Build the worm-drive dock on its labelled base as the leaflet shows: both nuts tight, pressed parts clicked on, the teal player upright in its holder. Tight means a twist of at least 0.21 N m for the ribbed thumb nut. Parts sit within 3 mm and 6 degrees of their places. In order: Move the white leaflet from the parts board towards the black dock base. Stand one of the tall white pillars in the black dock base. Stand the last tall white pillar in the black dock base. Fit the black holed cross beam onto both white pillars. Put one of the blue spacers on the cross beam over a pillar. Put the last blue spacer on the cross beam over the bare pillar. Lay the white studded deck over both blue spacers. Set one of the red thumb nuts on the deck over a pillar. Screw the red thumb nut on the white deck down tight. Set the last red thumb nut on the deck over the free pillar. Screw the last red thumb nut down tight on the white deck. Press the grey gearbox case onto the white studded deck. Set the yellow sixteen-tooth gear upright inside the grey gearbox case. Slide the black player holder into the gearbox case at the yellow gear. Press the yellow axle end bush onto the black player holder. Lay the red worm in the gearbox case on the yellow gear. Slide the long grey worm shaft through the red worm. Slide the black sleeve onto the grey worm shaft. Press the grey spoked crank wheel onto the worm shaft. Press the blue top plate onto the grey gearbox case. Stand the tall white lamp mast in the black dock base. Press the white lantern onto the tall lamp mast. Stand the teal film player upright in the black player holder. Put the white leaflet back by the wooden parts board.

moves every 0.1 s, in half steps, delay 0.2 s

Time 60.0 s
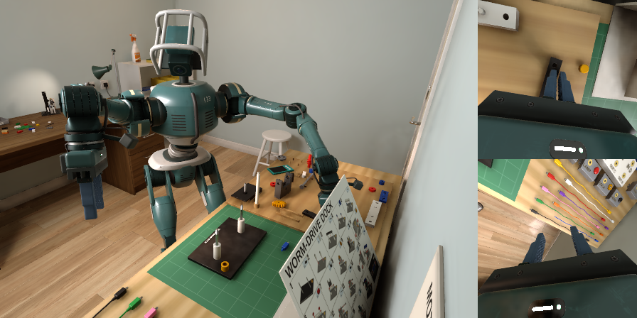C525 R430587372507596474523473406050e392551451 L588650446529594480441501419010e559580529

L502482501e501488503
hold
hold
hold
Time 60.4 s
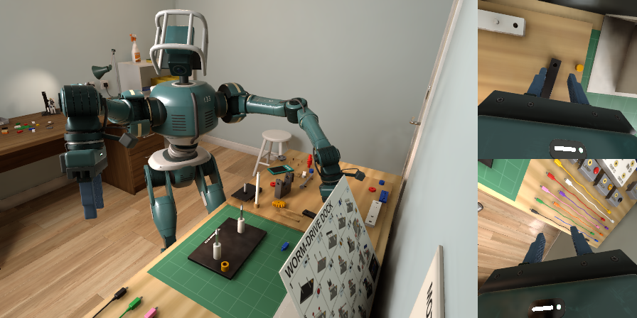C525 R430587372507596474523473406050e392551451 L588644447529594480441501419044e559575530

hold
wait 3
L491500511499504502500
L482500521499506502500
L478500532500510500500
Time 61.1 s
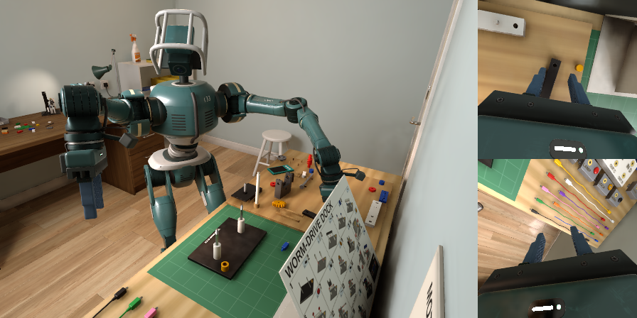C525 R430587372507596474523473406050e392551451 L588644447529594480441501419044e559575529

L471502538499512502500
L475500533499510502500
L484500523501506503500
L491502511
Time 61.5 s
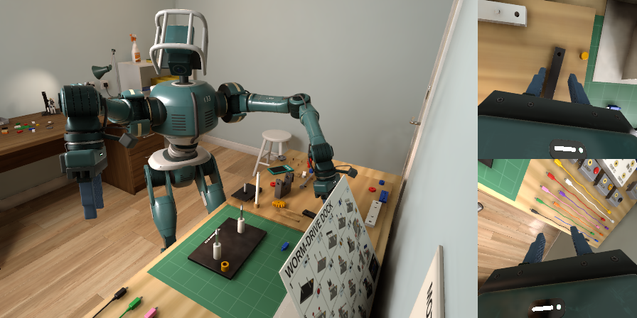C525 R430587372507596474523473406050e392551451 L583644453527594477435500424044e564572537

L497500503500502500500
hold
hold
hold
